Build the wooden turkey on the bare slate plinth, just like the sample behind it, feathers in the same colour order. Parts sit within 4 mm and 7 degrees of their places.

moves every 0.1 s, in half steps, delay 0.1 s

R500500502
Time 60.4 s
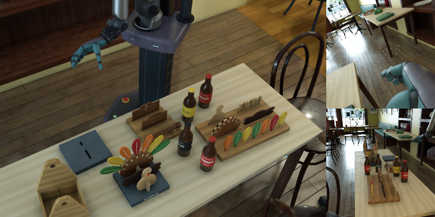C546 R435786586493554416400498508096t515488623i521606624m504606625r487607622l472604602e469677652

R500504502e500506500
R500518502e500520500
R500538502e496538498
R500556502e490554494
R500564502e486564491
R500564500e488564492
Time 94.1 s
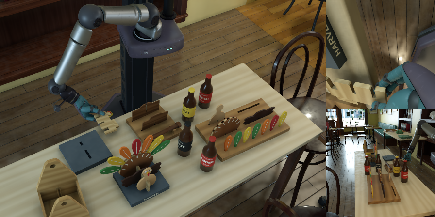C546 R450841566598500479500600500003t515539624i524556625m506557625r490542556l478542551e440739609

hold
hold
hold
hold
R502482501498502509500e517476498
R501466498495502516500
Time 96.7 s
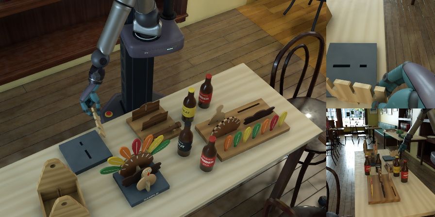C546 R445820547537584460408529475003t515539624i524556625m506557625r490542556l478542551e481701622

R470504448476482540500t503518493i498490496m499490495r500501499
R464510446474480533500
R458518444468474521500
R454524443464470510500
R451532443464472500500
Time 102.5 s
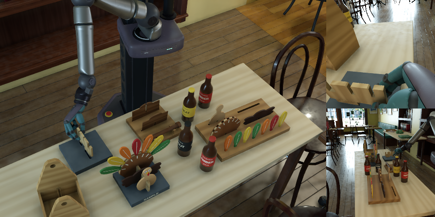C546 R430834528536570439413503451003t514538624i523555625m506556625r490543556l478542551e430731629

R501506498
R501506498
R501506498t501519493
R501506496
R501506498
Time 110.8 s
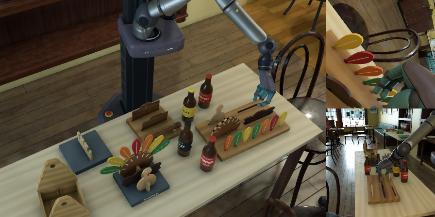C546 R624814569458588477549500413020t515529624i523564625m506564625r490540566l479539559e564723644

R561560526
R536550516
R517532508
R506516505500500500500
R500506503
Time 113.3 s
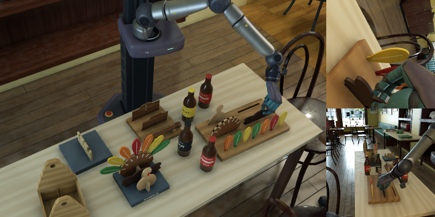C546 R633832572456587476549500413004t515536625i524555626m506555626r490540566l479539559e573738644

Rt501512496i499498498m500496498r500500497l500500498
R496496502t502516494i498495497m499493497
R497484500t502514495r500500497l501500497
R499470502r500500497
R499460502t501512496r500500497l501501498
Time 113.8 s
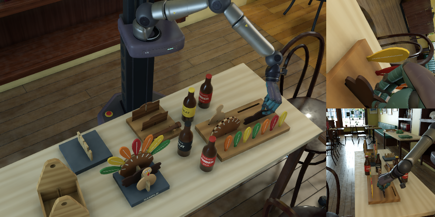C546 R632831572456586476549501413002t515539624i523556625m506555626r490540563l479540556e572738644

R499460502r500500497l500500498
R497470500
Rr500500497l500500498
hold
hold
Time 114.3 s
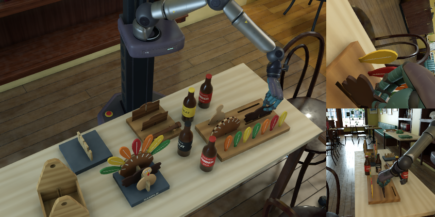C546 R632826572456587476549501413002t515539624i523556625m506555625r490540559l479540553e571735644

Rr500501498l500501498
hold
R496494502
R490472503r499502499l500501499
R482446501
R458416498503498500500
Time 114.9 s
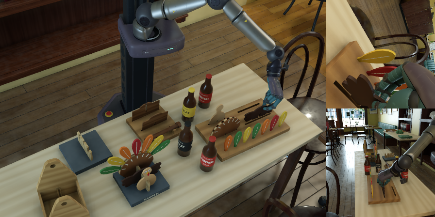C546 R632824572456586476549501413002t515539624i523556625m506555625r490542556l478542551e571734644

R433400495504494501500
R408394488506492502500
R390398484509490502500e403394494
R379408478512488504500e395400488
R372418475515488504500
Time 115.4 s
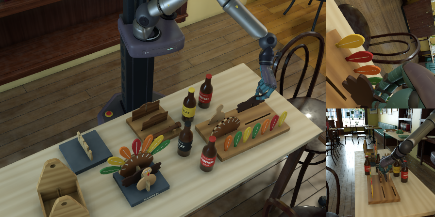C546 R615804570457587477554505416002t515539624i523556625m506555625r490542556l478542551e554713645

R368426470515486504500
R365434467515488504500
R361440463513488503500
R359448462512490502500
R356454460509492502500
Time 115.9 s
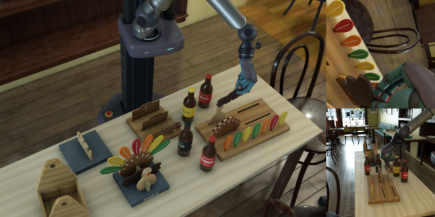C546 R589791563456588482561514422002t515539624i523556625m506555625r490542556l478542551e533699643

R357458458509494502500
R357464458
R356470457
R354474456
R352478454
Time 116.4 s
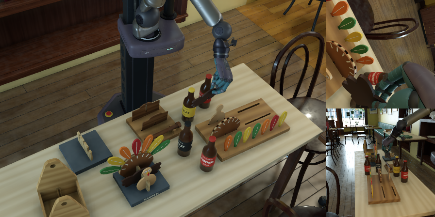C546 R561784554456588484563517424002t515539624i523556625m506555625r490542556l478542551e516692644

R352482454
R352488454
R352492454498500499500
R354496453
R352498454
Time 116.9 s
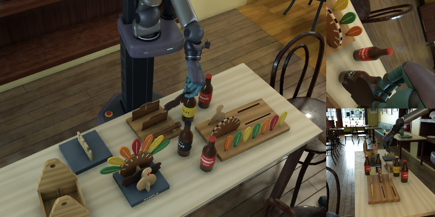C546 R533782545457589484563517424002t515539624i523556625m506555625r490542556l478542551e506690645

R352502454
R352506454497502500500t501512496i499493498m500493496r500501500
R351512456496502499500
R353516457493502499500
R353518460491504498500
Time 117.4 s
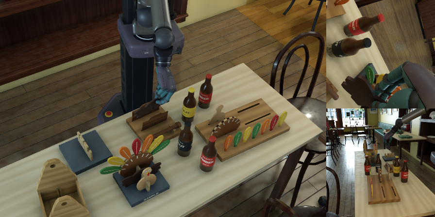C546 R504784536457589483562515423002t515539624i523555625m506555625r490543556l478542551e498691641

R355524461488504498500
R353528463487504497500
R352534464484504498500
R352538467484504498500
R356544470484504498500
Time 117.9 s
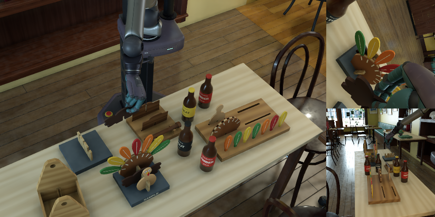C546 R476790527458588477560508421002t515539624i523555625m506555625r490543556l478542551e484694634

R357548474484504498500
R361556476486504499500
R367562481487502500500
R383570486490502500500
R405572491
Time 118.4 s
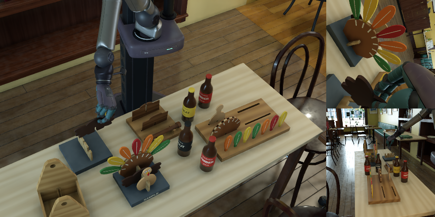C546 R450801522458586470559500419002t515539624i523555625m506555625r490543556l478542551e460704630

R436566497
R463554501
R485536503
hold
hold
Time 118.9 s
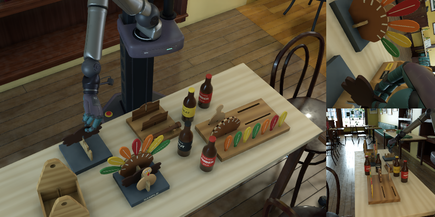C546 R441811521458585469558499419002t515539624i523555625m506555625r490543556l478542551e449712628

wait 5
R503498502
hold
hold
R502500501500500497500
R502502501501502496500
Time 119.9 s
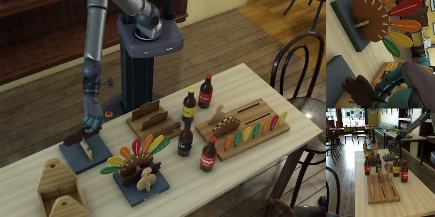C546 R442812521458585469558499419002t515539624i523555625m506555625r490543556l478542551e449712628

R499504502502504494500
R499504502
R499508502
R500512503
R500518503
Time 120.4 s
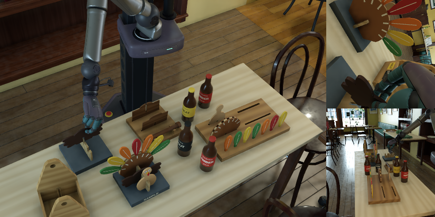C546 R441814521460587471557498418002t515539624i523555625m506555625r490543556l478542551e448713627

R502522501t502512496i499493497
R502526501
R502524501
R500520503
R500514503
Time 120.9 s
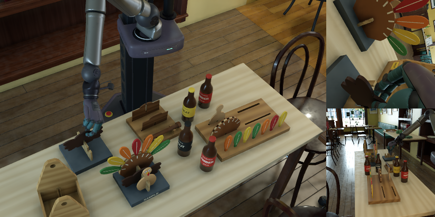C546 R442818521460587471557498418001t515538624i524555625m506555625r490543556l478542551e446716625

R500512503
R500508503
R500508503
R500508503
hold
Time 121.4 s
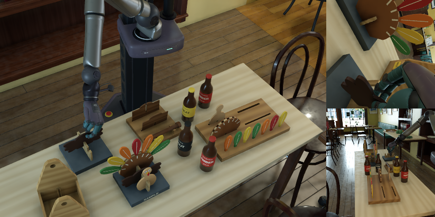C546 R441821521460587470557498418001t515538624i524555625m506555625r490543556l478542551e445717625

R502504501
hold
hold
hold
hold
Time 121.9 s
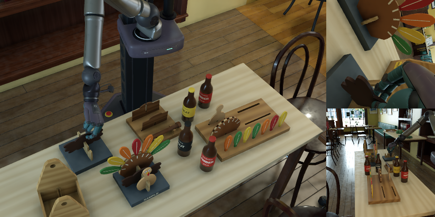C546 R442822521460587470557498418001t515538624i524555625m506555625r490543556l478542551e444718624

R500508503
R500520503500502500500
R500528503
R502528501
R502518501500502500500
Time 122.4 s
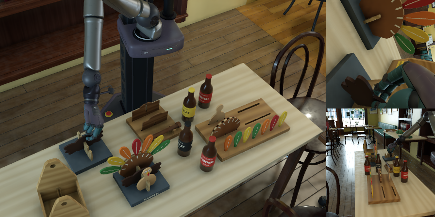C546 R441825521460587471556498417001t515538624i524555625m506555625r490543556l478542551e443720623

hold
hold
hold
Rt502509497i499495498m500495498
R500496503t501503499i499498499m500498499
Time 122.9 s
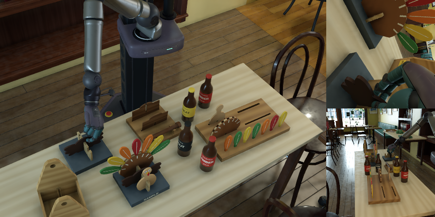C546 R441827521460587471556498417002t515538624i524555625m507555625r490543556l478542551e443721622

Rt500499500i500501500m500501500
R500494503t500497500i500503500m500503500
R503474502t500495500i500505500m500505500
R505450504t500492500i500508500m500508500r500498503l500498504
R522418507503500500500t500494500r500499503l500499503
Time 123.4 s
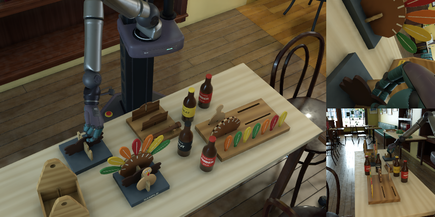C546 R442824521460587471556498417013t515532625i524560625m507560625r490543557l478541551e444719623

R543398514507500498500r500498507l501498505
R573390520514500496500r500500504l501499503
R597394523519500495500t500495500i500505500m500505500r500500504
R614404527527500496500r500500502l500500502
R624416527528500497500r500500502
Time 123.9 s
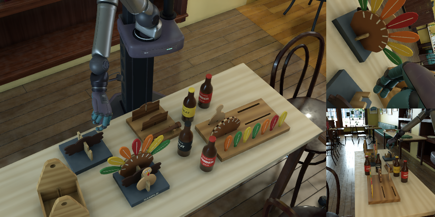C546 R455805525462590479556505417027t515526625i524568625m507568625r490541564l479539557e466703626

R633428529530500498500t500499500r500500502l500500502
R637438530528502500500l500500502
R642446531523502503500r500499501
R644454530518502506500r500499501
R646462532508502509500
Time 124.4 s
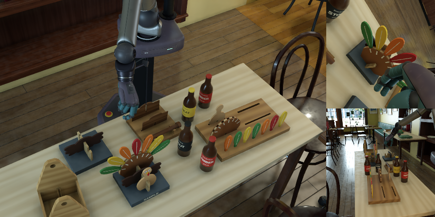C546 R482793531462592495556519419029t515525625i524569625m507569625r490540566l478539559e489695630

R647470530503504510500l501500500
R649476531498504512500
R652480531497504510500
R653486529496502512500
R653490529496502512500
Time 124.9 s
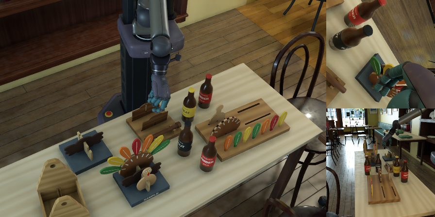C546 R511788536455589497552524418029t515525625i524569625m507569625r490540566l479539559e504693635

R651496528494502513500
R653502527493502512500
R653508527488502511500
R653512527485502509500
R651518525479502507500
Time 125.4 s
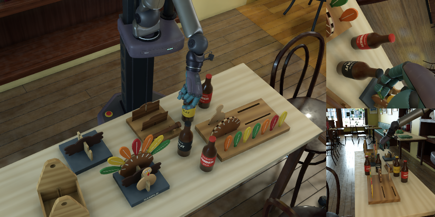C546 R541789541448585493549523416029t515525625i524569625m507569625r490540566l479539559e519695637

R648524526475502506500
R647532524471500505500
R644540525470498502500
R641552522470498499500
R630564519474498497500
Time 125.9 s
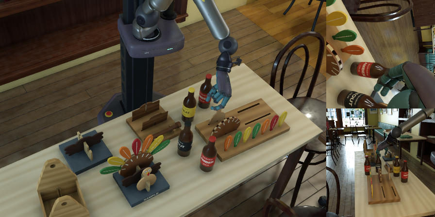C546 R570795545445581478548510413029t515525625i524569625m507569625r490540566l479539559e539703640

R611576514480498497500
R585582509485498496500
R553576507
R528560504
R510538503
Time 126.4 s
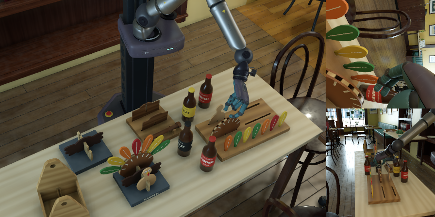C546 R586810546446579470549500413029t515525625i524569625m507569625r490540566l479539559e555715642

hold
hold
hold
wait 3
R494498501
R493498499
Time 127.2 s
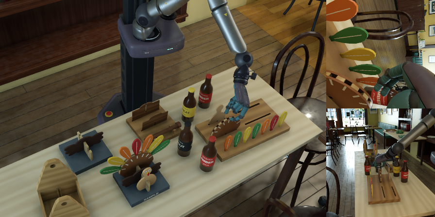C546 R587813546447579470549500413029t515525625i524569625m507569625r490540566l479539559e556716641

hold
hold
hold
hold
R496516502
R496532502t500506500i500496500m500495500
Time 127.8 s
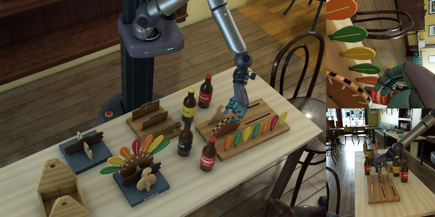C546 R587813546447579470549500413029t515525625i524569625m507569625r490540566l479539559e556716641

R496548502
R499554502t500505500i500496500m500495500
R496550502t500505500i500495500m500495500
R497540500t500505500m500495500
R497524500t500505500i500495500m500495500
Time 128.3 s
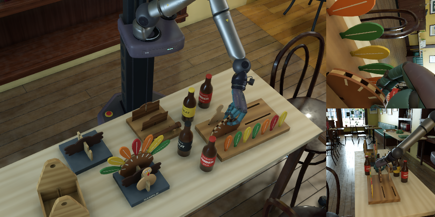C546 R586823546447579470549500413014t515533625i524562625m507561625r490540566l479539559e561722641

R499512502t500500499i500495500m500497500
Ri500495500m499500500
Rt501507498i499499499m499498499
Rt502514497i499498499m499495498r500500497l500500498
R499496502t502519495i499495498m500492497
